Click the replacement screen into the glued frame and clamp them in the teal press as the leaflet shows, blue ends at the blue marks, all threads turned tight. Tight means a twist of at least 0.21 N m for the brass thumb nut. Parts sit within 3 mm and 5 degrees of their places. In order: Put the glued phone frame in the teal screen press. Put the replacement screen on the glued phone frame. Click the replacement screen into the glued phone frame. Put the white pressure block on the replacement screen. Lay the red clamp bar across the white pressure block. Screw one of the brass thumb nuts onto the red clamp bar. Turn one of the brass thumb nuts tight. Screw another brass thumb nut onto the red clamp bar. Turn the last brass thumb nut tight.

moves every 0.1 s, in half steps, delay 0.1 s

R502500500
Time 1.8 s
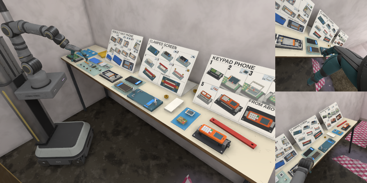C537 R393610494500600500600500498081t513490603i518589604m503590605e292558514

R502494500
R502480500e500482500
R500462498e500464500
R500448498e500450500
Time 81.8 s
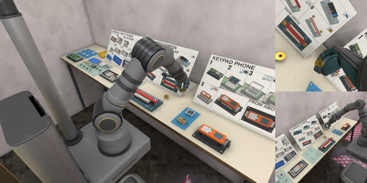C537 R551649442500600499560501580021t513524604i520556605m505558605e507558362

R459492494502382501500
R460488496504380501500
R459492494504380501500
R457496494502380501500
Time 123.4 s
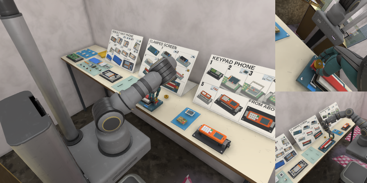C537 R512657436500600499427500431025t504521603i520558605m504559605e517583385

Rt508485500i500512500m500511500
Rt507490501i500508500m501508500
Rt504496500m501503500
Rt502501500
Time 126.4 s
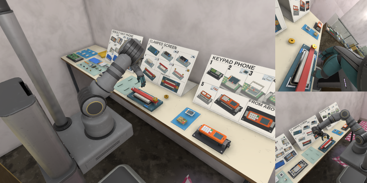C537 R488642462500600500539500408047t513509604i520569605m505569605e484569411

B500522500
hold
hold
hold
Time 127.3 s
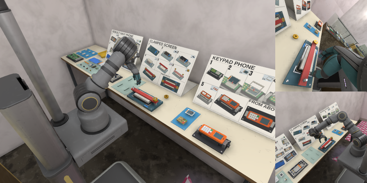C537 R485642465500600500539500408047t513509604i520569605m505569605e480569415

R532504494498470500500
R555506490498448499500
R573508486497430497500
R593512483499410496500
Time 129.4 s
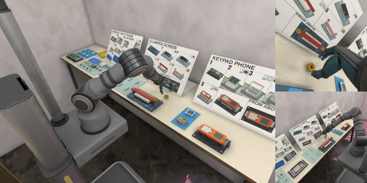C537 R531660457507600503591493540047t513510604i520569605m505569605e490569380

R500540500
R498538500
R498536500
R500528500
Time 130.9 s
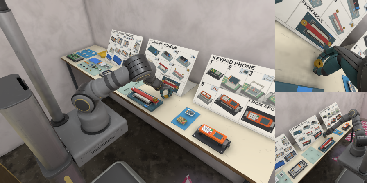C537 R531669457506600503591493540025t513520604i520558605m505558605e494575382

Rt504531487i498485495m499487494
Rt504532486i498483495m499485494
Rt502525490m499487495
Rt501521493i498485496m500489496
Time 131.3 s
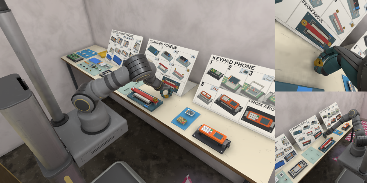C537 R531670457506600503591493540020t513524604i520558605m504557604e494575382

Rt501520493i498486496m500490497
Rt501518494i499488497m501491498
Rt501516495i499489497m500493498
Rt501514496i499490498
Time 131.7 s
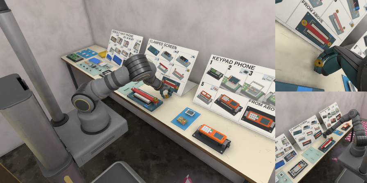C537 R531669457506600503591493540021t512523604i520557605m505557605e494575382

Rt501511497i499492498m500495498
Rt501511497i499493498e489480521
Rt501510497m500496498e474460546
Re462448561
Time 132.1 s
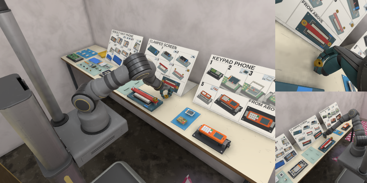C537 R531670457506600503591493540022t512522604i521557605m505557605e492571386

Rt501513497i498492498m500495498e458452564
Rt501517495i498491498m500493498e456460563
Rt502519494i498489497m500492497e457466560
R502490500e457470550
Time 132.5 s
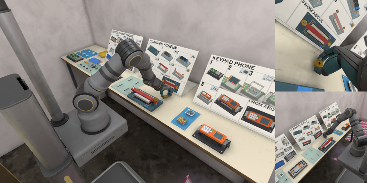C537 R531670457506600503591493540022t512522604i520557605m505557605e484564397

R500468500t502519494i499488497m500491497
R500440500
R496416499498492500500
R488408503500474500500t502517495i498490497m500493498
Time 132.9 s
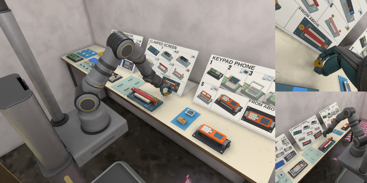C537 R531660457506600503591493541021t512522604i521556605m505556605e475556400

R475416508500442500500t502516495i498491497
R463440509500416500500t502517495
R455468511498396500500i499490497
R453488510499388502500e540514438
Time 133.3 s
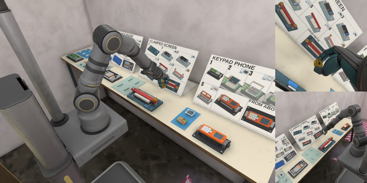C537 R524648459505600505563493578021t512522604i520556605m505556605e469550392

R452496512500384502500e544524462
R450498515502382501500
R448502515502380501500
R448502515500380502500
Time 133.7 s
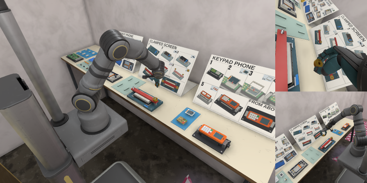C537 R515648461500600507493493600021t512522604i521556605m506556605e477555387

R450502515500380502500
R450502515500380500500t502516496
R450502515500380500500
R448502515498380500500
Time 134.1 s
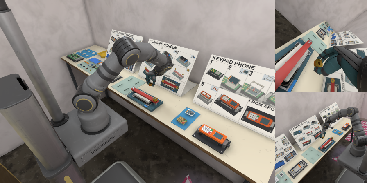C537 R505648464495600505426493567022t512522604i521556605m506556605e486564394

R448502515498382500500t502516496i498491498m500494498
R448502515498382500500t502515496
R448502515498382500500i498492498
R447502518498380500500t502514496m499495498
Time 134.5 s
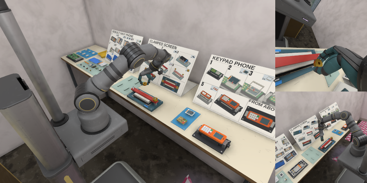C537 R495648467493600500400493498022t513522604i520556605m506556605e488574408

R447500518500380500500t502513497
R447502518500380500500i499492498m500496499
R446500516500382500500
R446502516498384500500
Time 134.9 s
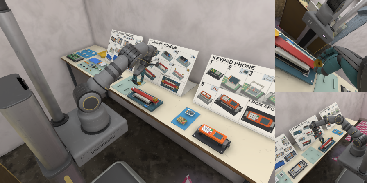C537 R486648470495600495429493430022t513522605i520556606m505556605e482579422

R452502514498396499500
R462508512500414498500t501512497i499493498
R475518506500444500500t501511497
R486526503500470500500
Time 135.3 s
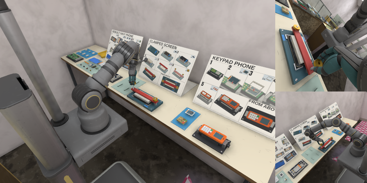C537 R478649472499600493478493403022t513522605i520557605m506556605e475578429

R496520501500488500500t500510497m500497499
R500508500t500509498i499494498
Rt501510498
Rt501512497i499493498m500496498
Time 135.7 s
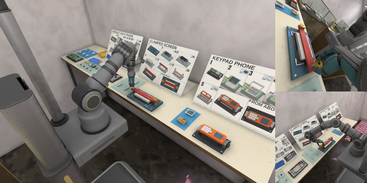C537 R477652472499600493484493402023t512521604i520556605m506556605e475579429

Rt502514496m500495498
R501500498i499492498
R501504498502500500500t502515496
R503508495
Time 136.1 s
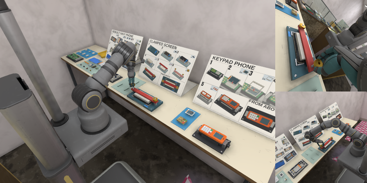C537 R478652472499600493483493402022t513522604i520556605m506556605e475579429

R501510498502500500500
R501508498
hold
R501502498
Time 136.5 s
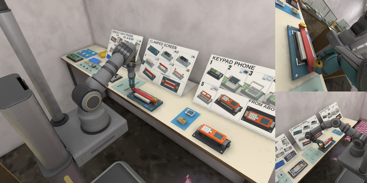C537 R478654472499600494484494402022t513522604i520556605m506556605e475579429

hold
hold
hold
R500504500500500498500
R500508500
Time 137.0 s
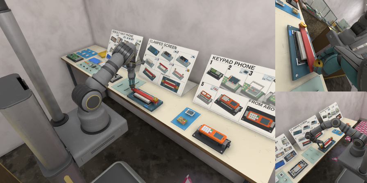C537 R478654472499600494483494402022t513522604i520556605m506556605e475579429

R500512500
R500512498501500498500
hold
R500502498i498491498
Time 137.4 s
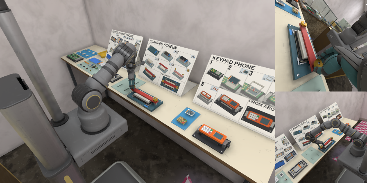C537 R478656472501600494483494402022t513522604i520556605m506556605e475580430

Rt502517495i498490497m499494498
Rt502519494i498489497m499493498
Rt502520494
Rt502518494i499490497m500494498
R501500498502498501500t502515496i499492498m500496499
R503500497507498502500t502512497i499493498m500497499
R503498497509500502500t501510498i499494499m500498500
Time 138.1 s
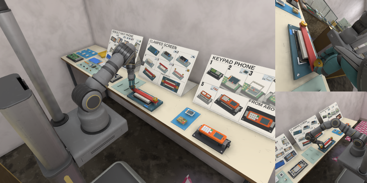C537 R478656472501600495484495401022t513522604i520556605m505556605e476579429

R503498497509506502500t501509498i499495499m500498500
R503498497506524500500t501508498m500499500
R503500497504550501500t501504499i499497499m501500500
R503500497502584500500
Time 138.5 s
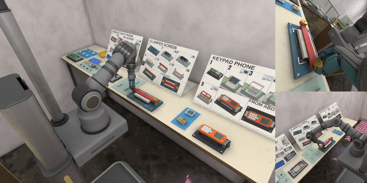C537 R478656472500600500475500403023t512521604i520556605m505557605e477578427

R501500498500612500500
R501500498500628500500t503508498i499496499m500498499
R501498498500634502500t503513498i499495499m499496499
R501498496502634501500t503516496i499493498m499494498
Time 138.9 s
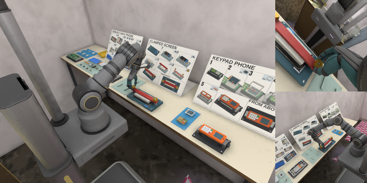C537 R478656472501600500419501442023t512520604i520556605m506557605e483576419

R501498496500636502500t504517495i499492498
R499498496500636502500t504515496i499493498
R500498498500634502500t504513497m500496499
R498498499500634502500t504511498i499494499m500497499
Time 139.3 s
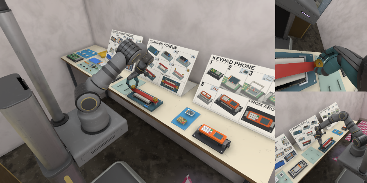C537 R478656472500600500403500524022t511521604i520556605m505556605e484566404

R498498499500634500500t503510498i499495499
R498498499500634500500t503510498m500498499
R498500499502634500500t503508498i500497499m500499499
R498500499502634500500t503507499
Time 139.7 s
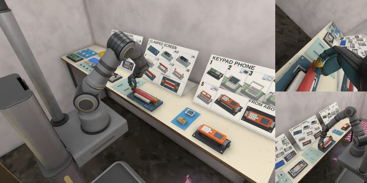C537 R478656472500600500454500589023t512520605i519556605m505556605e476555395

R498500499500634500500t503507499i500498500m501500500
R498500499500634500500t503510498i499497499m500498500e455476518
R498500500500634500500t503512497i499495499
R500500500500634500500t503511498e480502552
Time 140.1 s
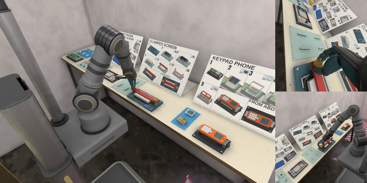C537 R478656472500600500537500593023t512520605i520556605m505557605e468550397

R498498500500634500500t503509498i500496499
R498500500500634500500
R498500500498634500500t503508498m500499499
R500500500498634500500i499497499e519556582
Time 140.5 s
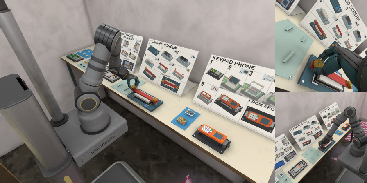C537 R478656472499600501594500533023t512521605i520556605m505556605e468554409

R500500502498634499500t503507499
R500500500498634499500t504510498i499495499m500497499
R500500500498634500500t504515497i499493499m500495499
R500500500500634500500t504515496i499493498
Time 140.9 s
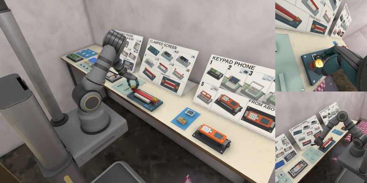C537 R478656472500600500587500450023t512521604i520556605m505557605e470565422

R502500500500634500500t503514496
R502500500500634500500t502511497i499494498m500497499
R504500499500634500500t502509498i500495499m500498499
R504500499500634500500t502508498
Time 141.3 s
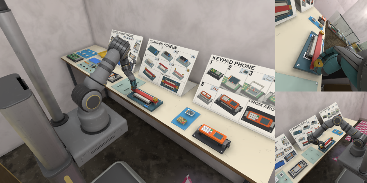C537 R478657472500600501519501402022t513521604i520556605m505556605e474575428

R503500497500630502500e543530481
R501500498500610502500t503509498e550528469
R501498498500584502500t503510498e549524465
R502498500500548500500t503511498i499495499
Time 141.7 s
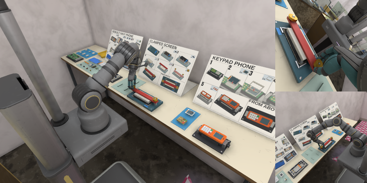C537 R478657472501600500446501416023t512521604i520556605m505556605e481580423

hold
R501500498500506500500
hold
Rt503509498i499495499
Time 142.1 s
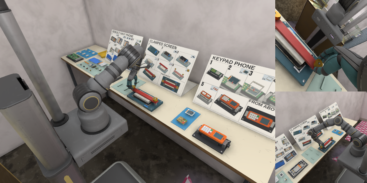C537 R478657472501600500434500425023t512521605i520556605m505557605e483580422

Rt502507499i499497499m500499500
R501500498500498500500t501502500i500499500
Rt500499500i500501500m500501500e509510496
Ri500501500
R502500500500496502500t500499500i500502500m500502500
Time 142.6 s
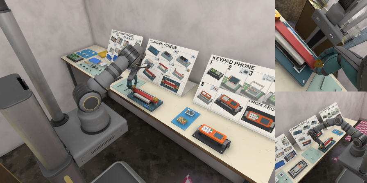C537 R478657472501600500434500425025t512519605i520557605m505557605e484581421

R502498500500478500500t501498500i500503500m500503500
R502498500500452500500t501495500i500506500m500506500
R500500500500416500500i500506500m500506500
R500500500500388500500m500504500
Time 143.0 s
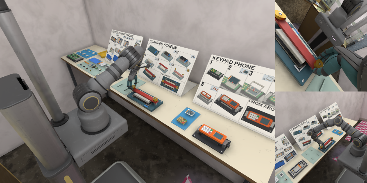C537 R478657472500600500450500414033t512516605i520561605m505562605e482582424

R498498500500372500500
R500498500500366500500
R500498500500366498500
R500498500500366498500
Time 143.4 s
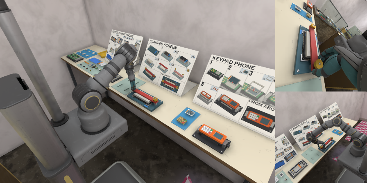C537 R478657472500600500528500404038t512514605i520564605m505565605e478576425

R498496500500368500500
R498498500500368500500
R500498500500368500500
R500498498500368500500e504446427
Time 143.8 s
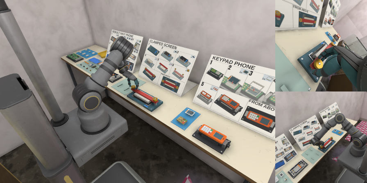C537 R478657472500600500591500458038t512514605i520564605m505565605e476566417

R500498498500368500500
R499498496500368500500
R500500498500366500500e501460405
R501500496500368500500
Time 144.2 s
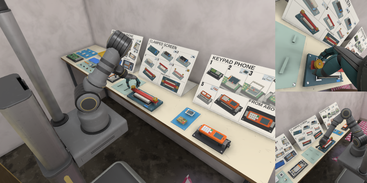C537 R477656472501600500591500541038t512514605i520564605m505565605e476557402

R501500498500368502500
R501500498500368502500
R504500499500372502500
R505496503502376501500
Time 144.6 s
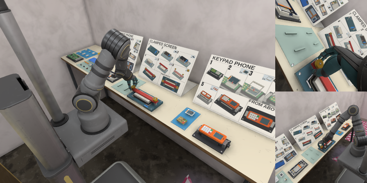C537 R477657472501600499529501596038t512514605i520564605m505565605e473553392

R505492505503376503500
R506492500500372502500
R507498496498370500500
R508500498498368500500
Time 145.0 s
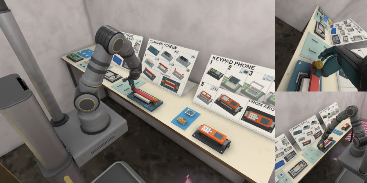C537 R477656472501600501449500586038t512514605i520564605m505565605e472554401

R506500500498368500500
R507500502498368500500
R507500502498368500500
R505500505500368500500
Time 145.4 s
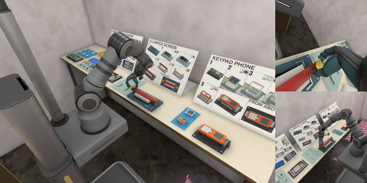C537 R477656471500600501402500518038t512514605i520564605m505565605e480566412

R505500505500368500500
R503500505500368498500
R501500506500368498500
R500500506500370498500
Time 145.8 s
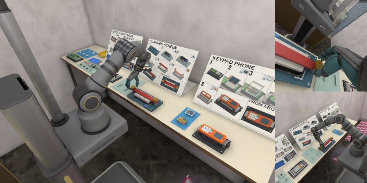C537 R478656471500600501422500438038t512514605i520564605m505565605e478574424

R499498504500388498500
R499498504500412498500
R501498504500448500500
R500500502500476500500
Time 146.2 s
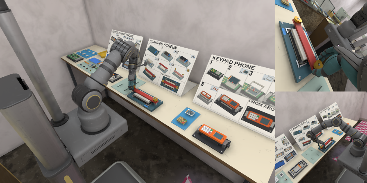C537 R478656472500600500478500402038t512514605i520564605m505565605e473575428

hold
hold
hold
R500500500500500500500t500506500i500495500m500496500e508506498
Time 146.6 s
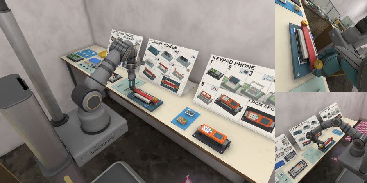C537 R478656472500600500484500401038t512514605i520564605m505565605e472575429

Rt500507500m500495500
R500500500500498500500i500495500m500495500
R502498501t500505500i500495500m500495500
Rt501505499i500498500m500499500
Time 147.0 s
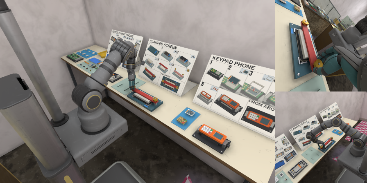C537 R478656472500600500485500401026t513520605i520558605m505559605e473575428

R500498500500506500500t501515496i499494498m500495498
R500500500500526500500t501516495i499493498m500494497
R500498498500552500500t501517495i499492498m500492497
R501498498502586500500i499491498
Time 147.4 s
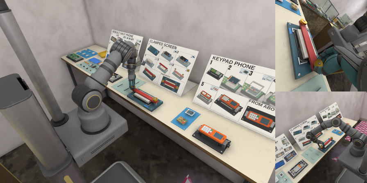C537 R478656472500600500470500405022t513523604i520557605m505558605e474576428

R501498496502612500500t501517495m500491498
R499498496500628502500m499492498
R500498498500632502500t502516495i499493498
R498498499500632502500t502514496i499494498m500494498
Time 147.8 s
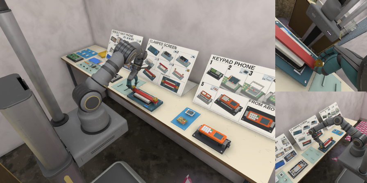C537 R478656472501600500413501452021t512523604i520556605m505557605e480574420

R498498499500632502500t502511497i499496499m500496499
R498498499500634502500t501510498i499497499m500497499
R498498500502634501500t501510498
R498498500502634500500t501510498
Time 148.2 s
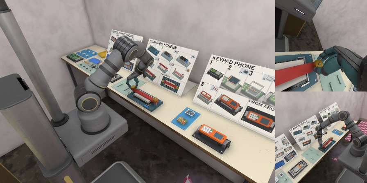C537 R478656472500600500406500535023t513521605i520556605m505557605e480563407

R498498500500632500500
R498498500500632502500i500498500m500498499
R499498502502632501500
R499500502502632500500
